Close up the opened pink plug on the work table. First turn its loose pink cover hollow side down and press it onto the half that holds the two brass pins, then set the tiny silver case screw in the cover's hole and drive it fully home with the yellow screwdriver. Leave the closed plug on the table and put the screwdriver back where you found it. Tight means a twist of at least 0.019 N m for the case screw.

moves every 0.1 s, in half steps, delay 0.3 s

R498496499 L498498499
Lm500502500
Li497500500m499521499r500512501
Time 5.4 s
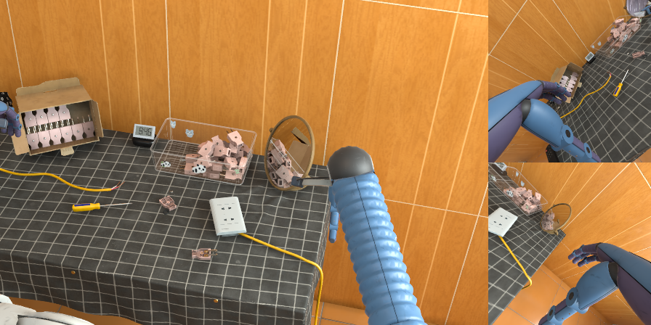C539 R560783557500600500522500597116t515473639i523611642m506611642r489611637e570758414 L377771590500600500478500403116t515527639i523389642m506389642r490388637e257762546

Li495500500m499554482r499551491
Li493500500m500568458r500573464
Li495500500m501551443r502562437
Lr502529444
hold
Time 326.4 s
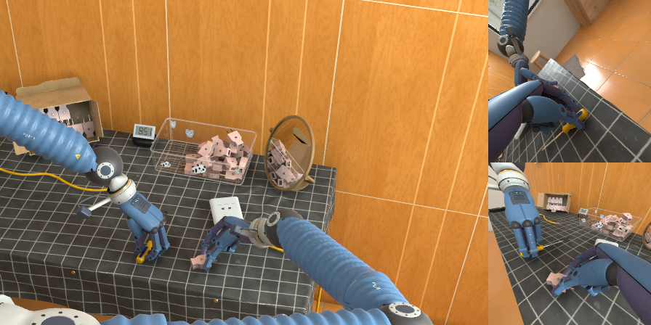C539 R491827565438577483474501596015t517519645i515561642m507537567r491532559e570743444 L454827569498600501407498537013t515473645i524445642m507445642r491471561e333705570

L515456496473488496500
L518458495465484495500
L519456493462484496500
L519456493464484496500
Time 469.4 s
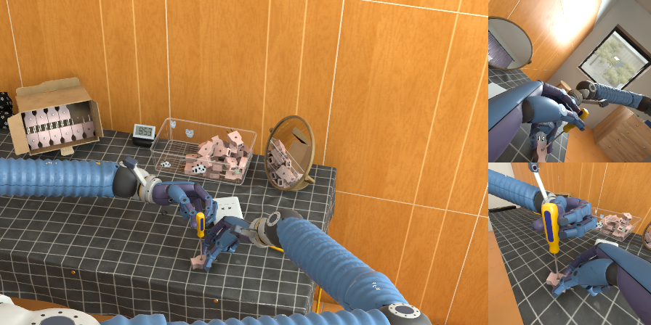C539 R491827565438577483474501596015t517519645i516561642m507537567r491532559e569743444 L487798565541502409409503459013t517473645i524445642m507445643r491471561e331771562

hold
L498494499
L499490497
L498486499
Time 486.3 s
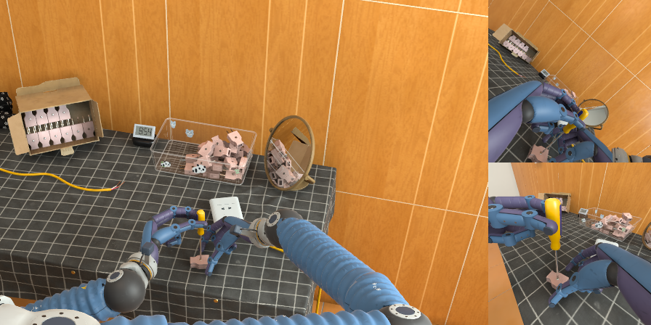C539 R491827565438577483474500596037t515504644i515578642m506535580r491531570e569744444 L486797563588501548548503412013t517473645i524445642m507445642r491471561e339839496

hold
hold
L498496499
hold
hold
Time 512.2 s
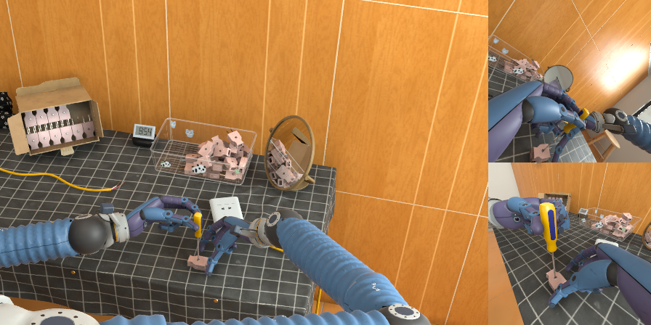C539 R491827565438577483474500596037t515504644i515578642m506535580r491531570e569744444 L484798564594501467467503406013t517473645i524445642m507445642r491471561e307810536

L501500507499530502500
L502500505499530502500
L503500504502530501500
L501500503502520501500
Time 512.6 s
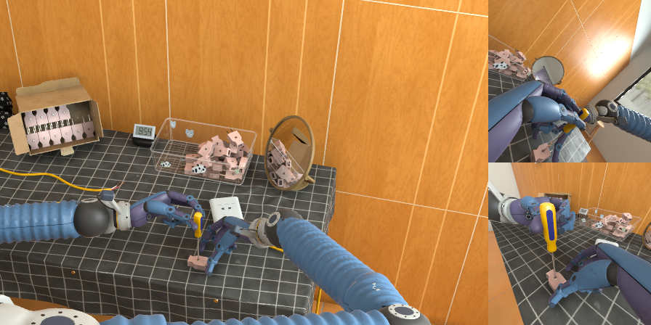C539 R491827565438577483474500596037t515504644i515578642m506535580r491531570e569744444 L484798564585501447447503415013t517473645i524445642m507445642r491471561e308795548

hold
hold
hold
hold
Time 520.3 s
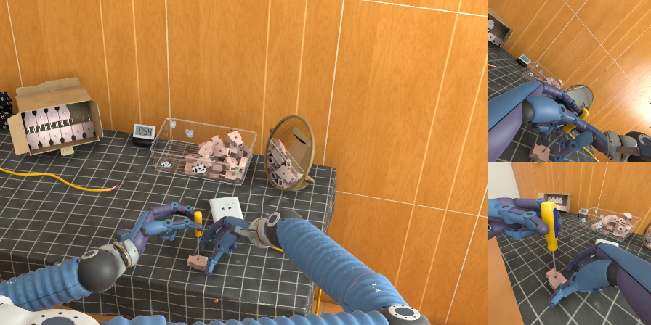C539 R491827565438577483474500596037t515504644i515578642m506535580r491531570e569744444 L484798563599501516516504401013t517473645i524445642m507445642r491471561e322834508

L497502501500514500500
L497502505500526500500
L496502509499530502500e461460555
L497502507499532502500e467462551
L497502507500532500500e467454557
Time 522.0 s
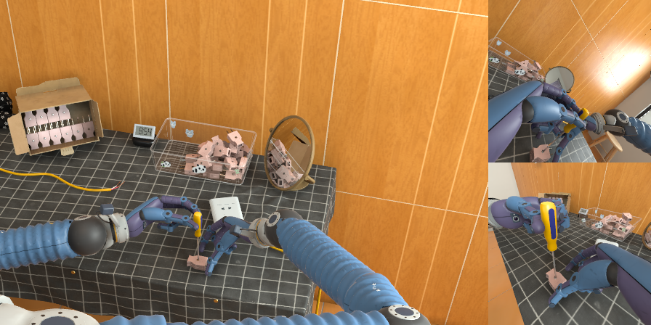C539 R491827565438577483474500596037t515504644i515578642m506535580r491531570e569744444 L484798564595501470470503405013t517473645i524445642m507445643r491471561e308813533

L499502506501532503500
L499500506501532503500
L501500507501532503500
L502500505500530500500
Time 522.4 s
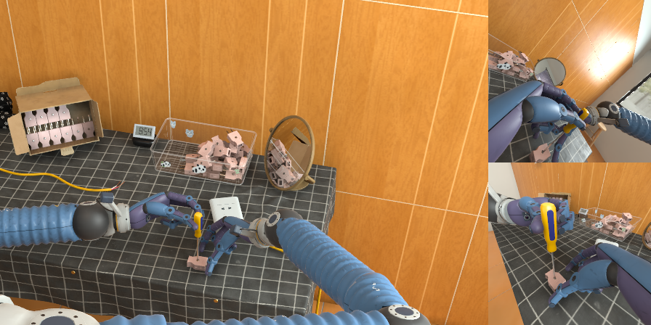C539 R491827565438577483474500596037t515504644i515578642m506535580r491531570e569744444 L484798564587500450450503413013t518473645i524445642m507446642r491471561e307800544

L500500504500518500500
hold
L496498498501502503500
hold
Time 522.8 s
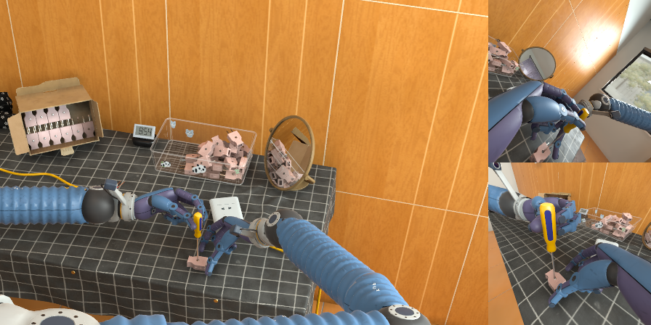C539 R491827565438577483474500596037t515504644i515578642m506535580r491531570e569744444 L485798565574501433433504426013t518473645i524445642m507446642r491471561e311785554

hold
hold
L500500500500512500500
L503500504500526500500e540472519
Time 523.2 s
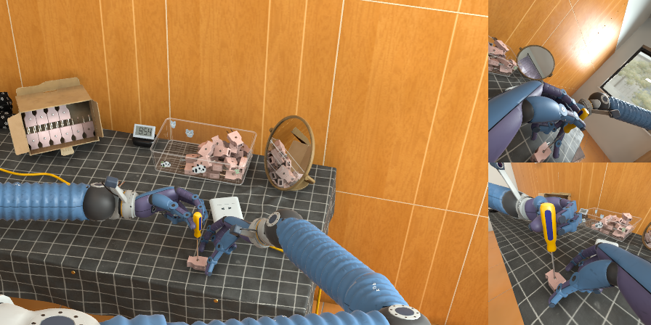C539 R491827565438577483474500596037t515504644i515578642m506535580r491531570e569744444 L484798565573501432432503427013t517473645i524445642m507445642r491471561e312783556

Re498498508 L504500506500532500500
L505500504502532501500
L503500504502532501500
L504500502499532502500
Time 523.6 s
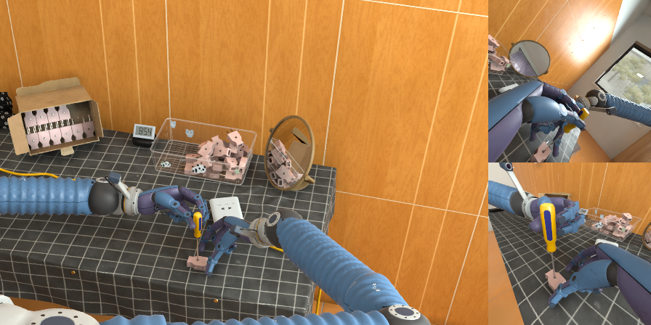C539 R491827565438577483474500596037t515504644i515578642m506535580r491531570e569744443 L485798565565501424424503435013t517473645i524445642m507445642r491471561e315780558

L505500504501532503500
L503500504502530501500
L502500501502518501500
hold
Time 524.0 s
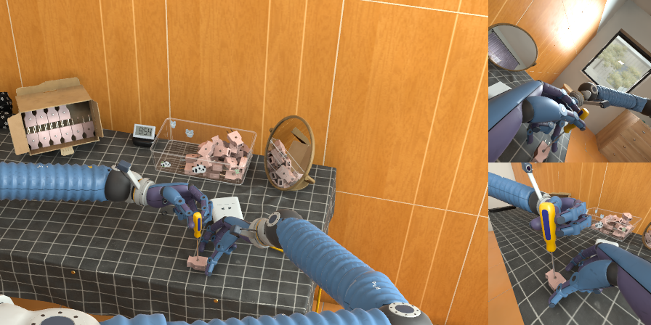C539 R491827565438577483474500596037t515504644i515578642m506535580r491531570e570743444 L485798565546501411411503454013t517473645i524445642m507445642r491471561e326773561

L496500498500502500500
hold
hold
hold
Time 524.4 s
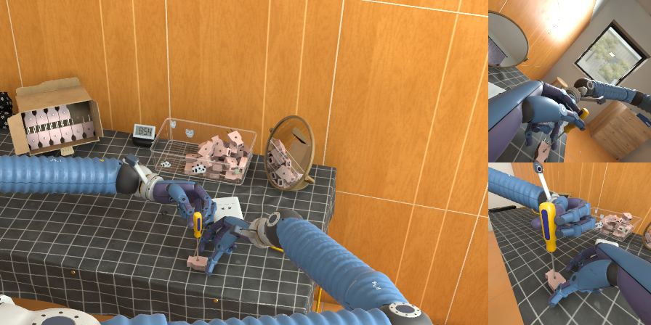C539 R491827565438577483474500596037t515504644i515578642m506535580r491531570e570743444 L485798565537502407407503464013t517473645i524445642m507445642r491471561e334769562

L495500497501488503500
L491500496501476503500
L488500497500472500500
L492498494500474500500
L495498496500482500500
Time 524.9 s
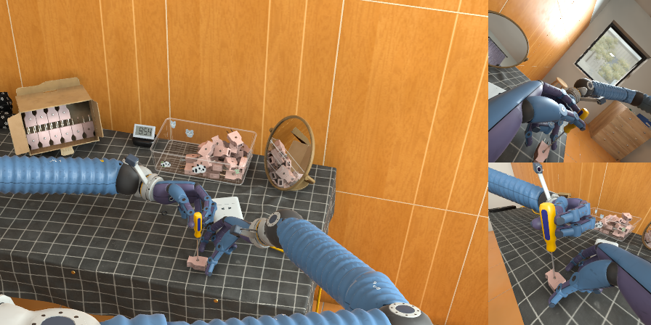C539 R491827565438577483474500596037t515504644i515578642m506535580r491531570e570743444 L485798565539502408408503461013t517473645i524445642m507445642r491471561e332770562

L499496497
L502494496
L501490498
L498488499
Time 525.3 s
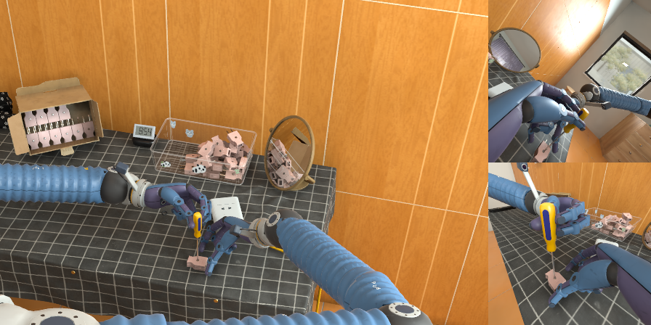C539 R491827565438577483474500596037t515504644i515578642m506535580r491531570e570743444 L485798565554502416416503446013t517473645i524445642m507445642r491471561e323773561

L496486498500496500500
L494490495500478500500
L489494490501458498500
L486498487501444498500
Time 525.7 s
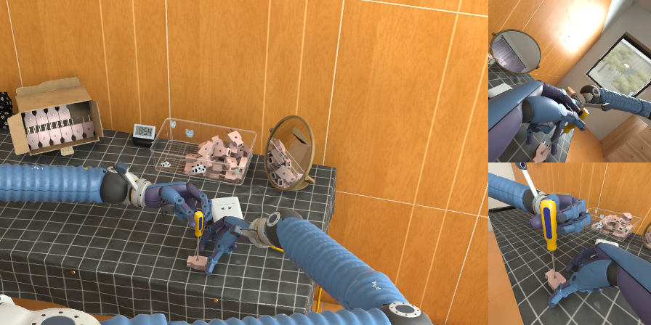C539 R491827565438577483474500596037t515504644i515578642m506535580r491531570e570743444 L485797565555502416416503445013t517473645i524445642m507446642r491471561e322773561

R498496499 L487496485500438500500
L488496483498438499500
L490498484498440499500e491648392
L492500483501438498500e514640385
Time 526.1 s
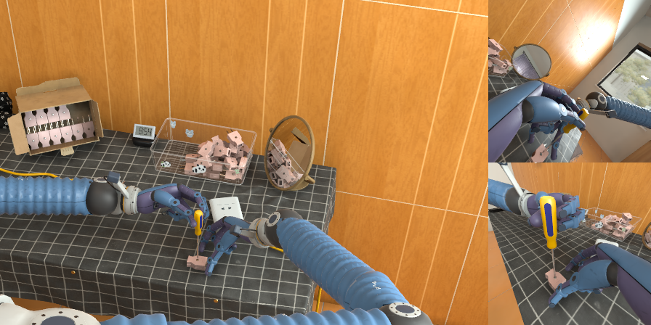C539 R491827565438577483474500596037t515504644i515578642m506535580r491531570e570743444 L485796565574502433433504426013t517473645i524445642m507446642r491471561e312782556

R499496497 L495496482501432498500e541636376
L495494482500428496500e570638356
L499496479500424496500e599634341
L500496480499422497500e622612339
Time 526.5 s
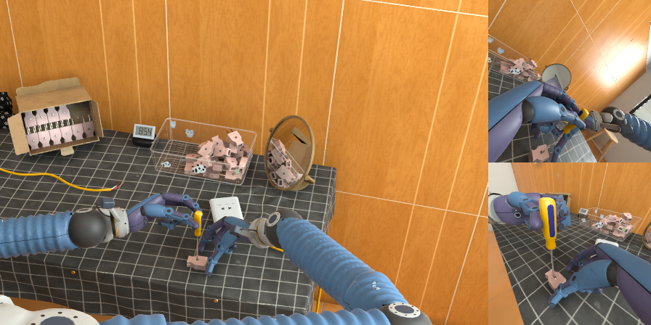C539 R491827565438577483474500596037t515504644i515578642m506535580r491531570e570743444 L484797564595503470470503405013t517473645i524445642m507446642r491471561e307809537

R497496501 L504496482499428497500e626580358
L504496486501440498500e611550391
L502498492501464498500
L500500496
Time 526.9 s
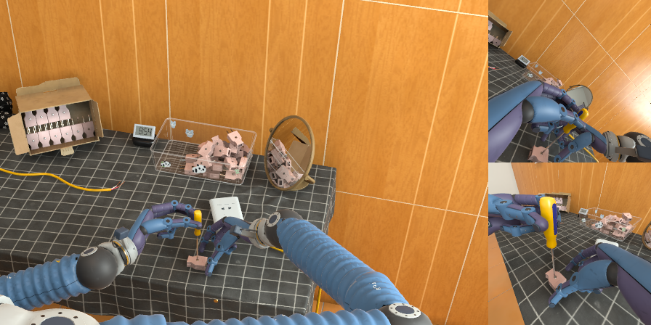C539 R491827565438577483474500596037t515504644i515578642m506535580r491531570e570743444 L484797563597502522522504403013t517473645i524445642m507446642r491471561e324834507

L498498499501496498500
L498498499501498498500
hold
L501498498
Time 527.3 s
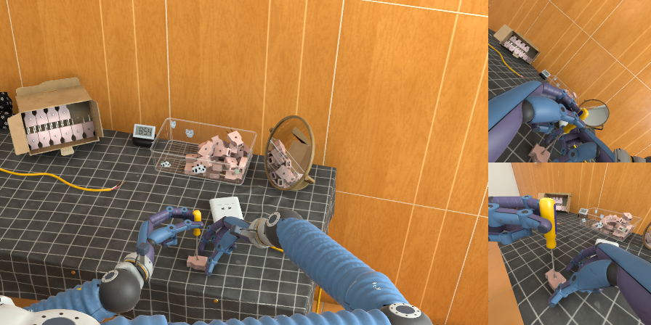C539 R491827565438577483474500596037t515504644i515578642m506535580r491531570e569743444 L484797563588501548548503412013t517473645i524445642m507446642r491471561e337841493

hold
hold
R498496499
hold
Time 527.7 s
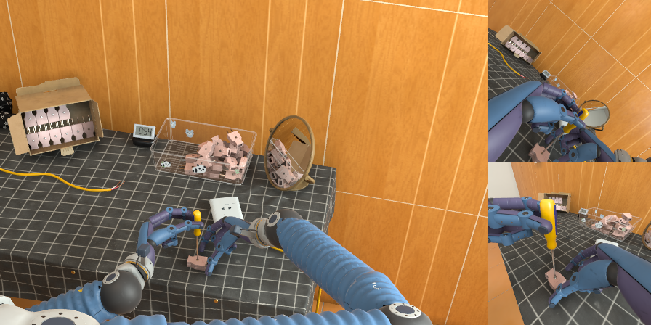C539 R491827565438577483474500596037t515504644i515578642m506535580r491531570e569743444 L484797563587501549549503413013t517473645i524445642m507446642r491471561e338841492

hold
L496496498
L495494497
hold
L499498497
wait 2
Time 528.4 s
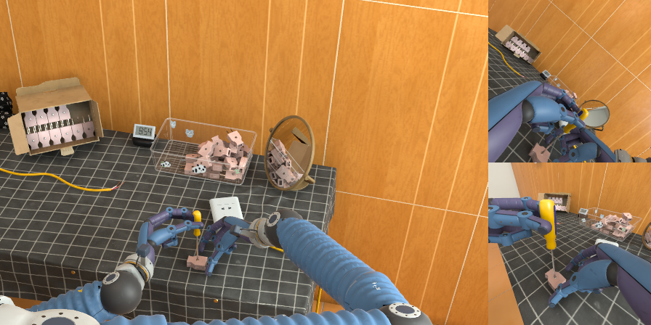C539 R491827565438577483474500596037t515504644i515578642m506535580r491531570e569743444 L484797563587501549549503413013t517473645i524445642m507446642r491471561e338841492

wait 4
L498498499
hold
L498498499
L498500499
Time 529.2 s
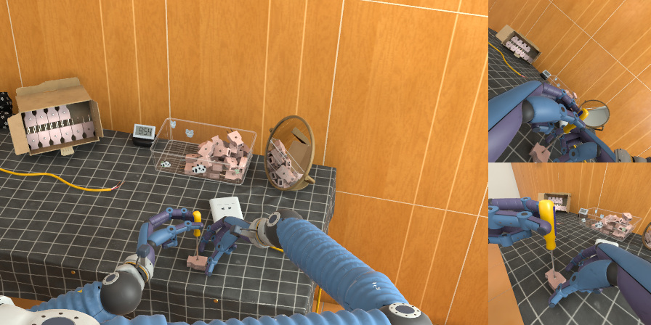C539 R491827565438577483474500596037t515504644i515578642m506535580r491531570e569743444 L484797562587501549549503413013t517473645i524445642m507446642r491471561e338841492

hold
L496500498
hold
L498498499
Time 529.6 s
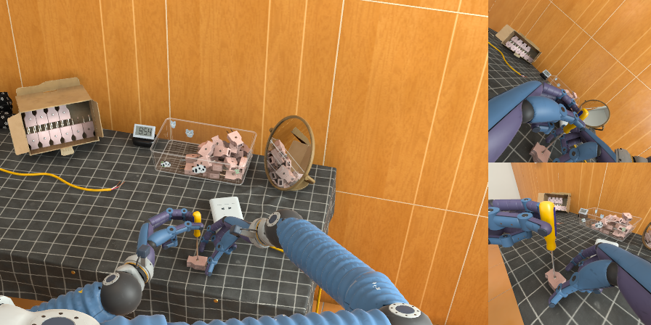C539 R491827565438577483474500596037t515504644i515578642m506535580r491531570e569743444 L484798562587501549549503413013t517473645i524445642m507446642r491471561e338841491

hold
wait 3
L496500503500512500500
L496500505500522500500e460486539
L493500506500526500500
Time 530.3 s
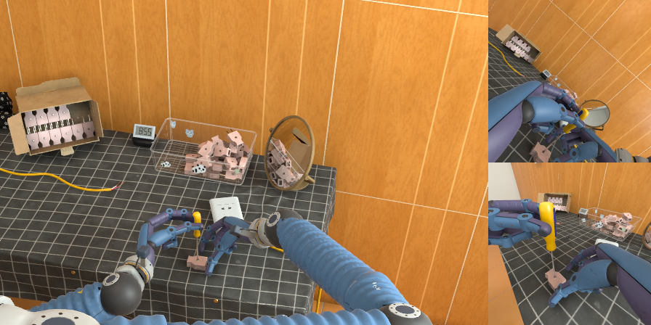C539 R491827565438577483474500596037t515504644i515578642m506535580r491531570e569743444 L484798562587501549549503413013t517473645i524445642m507446642r491471561e338841491

L496500505500528500500
L496500505499528502500
L495500506499528502500e454472556
L495500506500528500500e456468557
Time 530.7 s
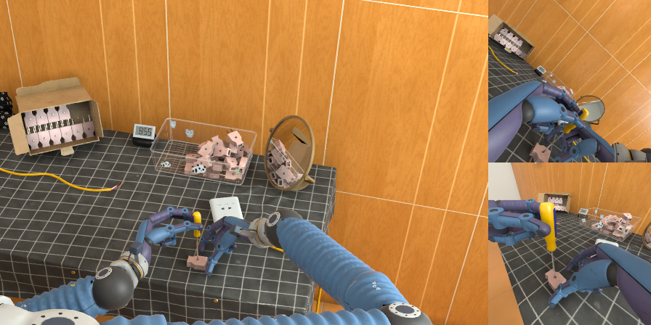C539 R491827565438577483474500596037t515504644i515578642m506535580r491531570e569743444 L484798563593500538538503408013t517473645i524445642m507446642r491471561e331839497

L497500507500528500500
L497500505499528502500e468472540
L497500505499526502500e474482527
L498500504500518500500
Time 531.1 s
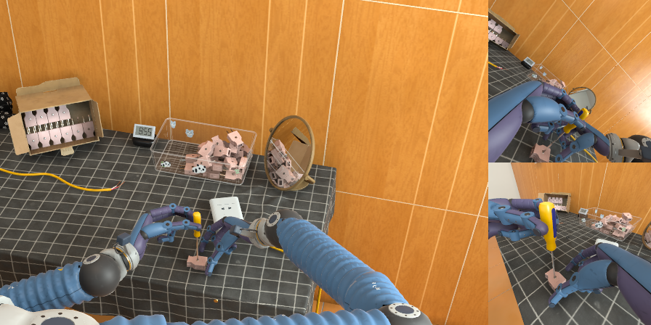C539 R491827565438577483474500596037t515504644i515578642m506535580r491531570e569743444 L483798563598501519519503402013t518473645i524445642m507446642r491471561e322834507

hold
hold
hold
hold
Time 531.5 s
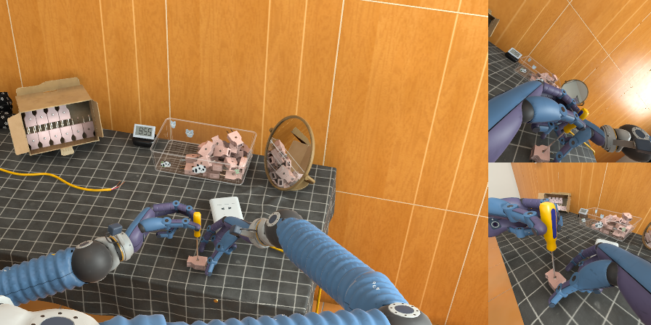C539 R491827565438577483474500596037t515504644i515578642m506535580r491531570e569743444 L484798563600501503503503400013t518473645i524445642m507446642r491471561e316830513

L497500501500512500500
L498500504500524500500
L499500506499528502500
L499500506499530502500
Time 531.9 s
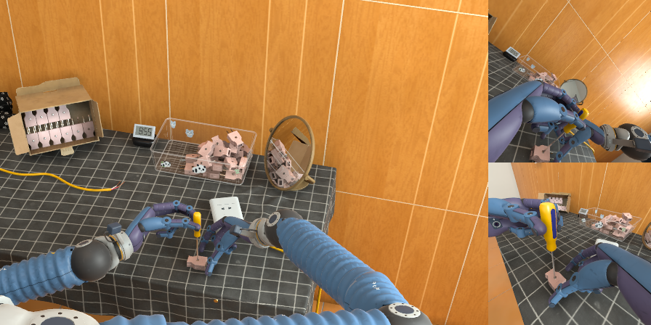C539 R491827565438577483474500596037t515504644i515578642m506535580r491531570e569743444 L484798563600501501501503400013t517473645i524445642m507445642r491471561e316830514

L499500506500530500500
L499500506500530500500
L499500506501530503500
L497500507501528503500
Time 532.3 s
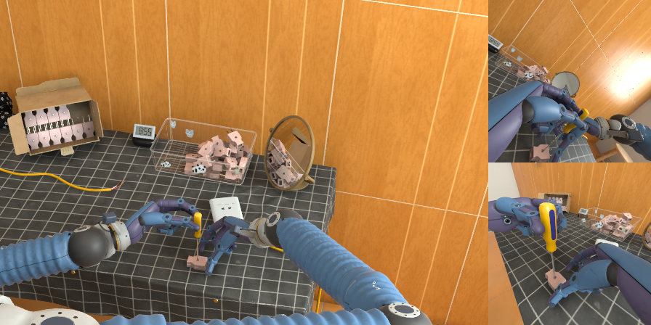C539 R491827565438577483474500596037t515504644i515578642m506535580r491531570e569743444 L484798564598501481481503402013t517473645i524445642m507445642r491471561e311821525

L497500505499518502500
L497500501
hold
hold
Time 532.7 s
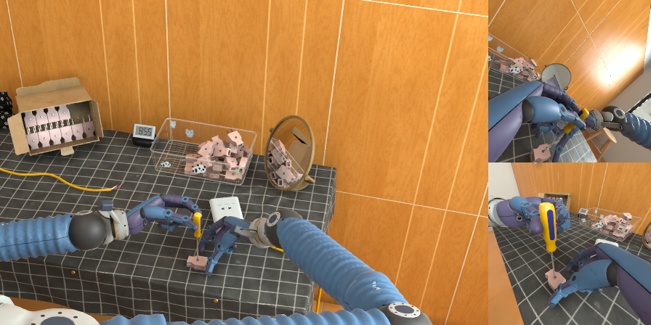C539 R491827565438577483474500596037t515504644i515578642m506535580r491531570e569743444 L484798564593501463463504407013t517473645i524445642m507445642r491471561e307808538

hold
hold
hold
L500500500500512500500
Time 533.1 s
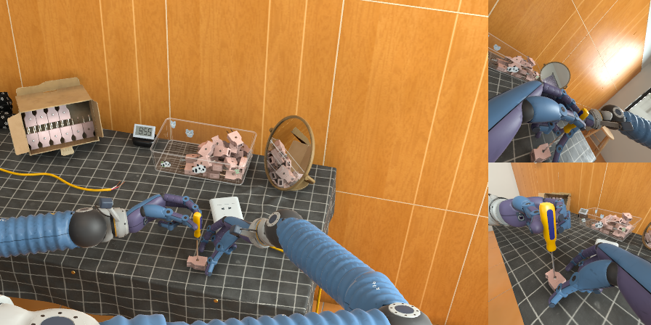C539 R491827565438577483474500596037t515504644i515578642m506535580r491531570e570743444 L484798564592501461461503408013t517473645i524445642m507445642r491471561e306806540

L501500503500524500500
L501500507500528500500
L499500506500528500500
L500500504502528501500
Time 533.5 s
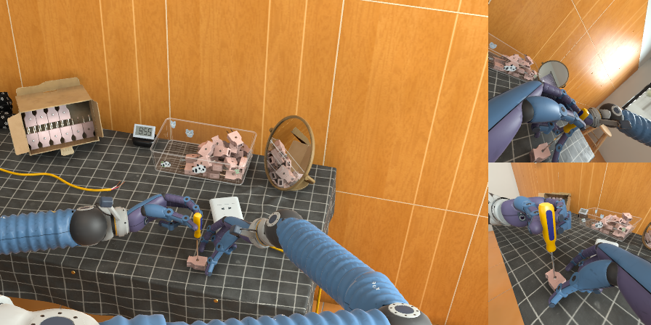C539 R491827565438577483474500596037t515504644i515578642m506535580r491531570e570743444 L484798564590501456456503410013t517473645i524445642m507445642r491471561e307804541

L502500505501528503500
L502500505501528503500
L502500505499526502500
L501500503500518500500
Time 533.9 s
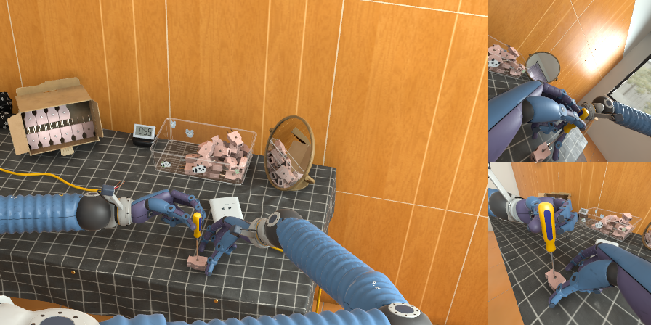C539 R491827565438577483474500596037t515504644i515578642m506535580r491531570e570743444 L484798564580501440440504420013t517473645i524445642m507445642r491471561e308791551

hold
hold
L496500498
hold
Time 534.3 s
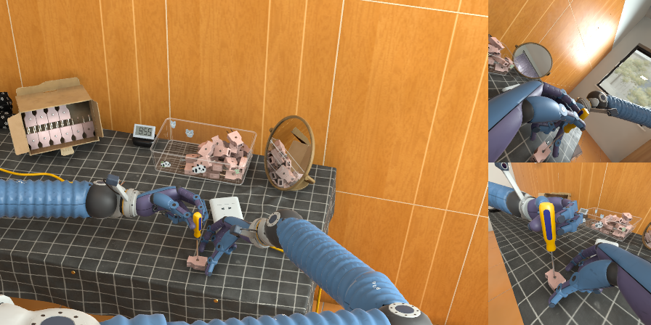C539 R491827565438577483474500596037t515504644i515578642m506535580r491531570e570743444 L484798565570501428428504430013t517473645i524445642m507445642r491471561e313781557

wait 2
L500500500499512502500
L504500502499522502500
L505500504502528501500
L503500504502528501500
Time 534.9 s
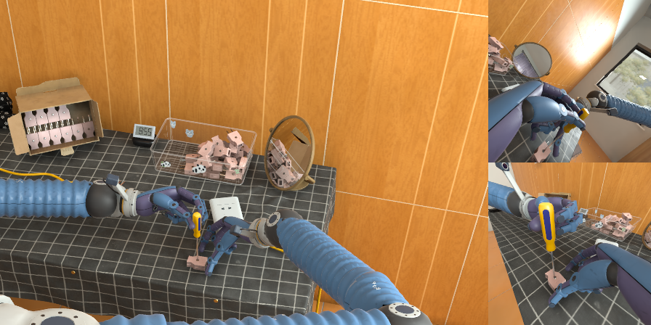C539 R491827565438577483474500596037t515504644i515578642m506535580r491531570e570743444 L484798565570501428428504431013t517473645i524445642m507445642r491471561e314781557

L503498504502528501500
L504500502501528503500
L504500500499528502500
L504500502500526500500
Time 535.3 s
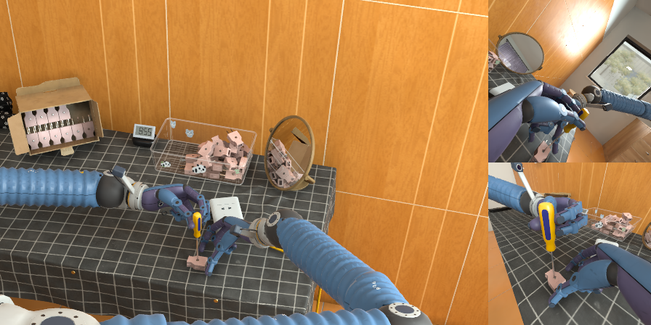C539 R491827565438577483474500596037t515504644i515578642m506535580r491531570e570743444 L485798565556501417417503444013t517473645i524445642m507445642r491471561e321774561

L502500501500518500500
hold
hold
hold
